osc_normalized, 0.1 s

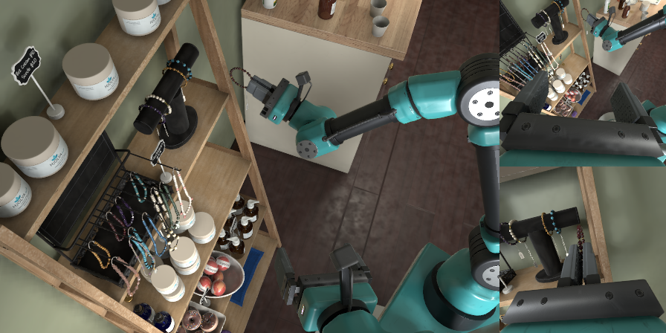R 715 -132 457, 95 15 27, 16 -99 -5, 6. L 333 212 669, 72 -54 -44, -67 -71 -22, 94. Camera 279 423 1314, 31 -38 -87, -79 -62 -1

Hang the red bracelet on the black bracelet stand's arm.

[0.105, 0.020, 0.026, -0.008, -0.005, 0.001, 0.87, 0.000, 0.000, 0.000, 0.000, 0.000, 0.000, -1.00]
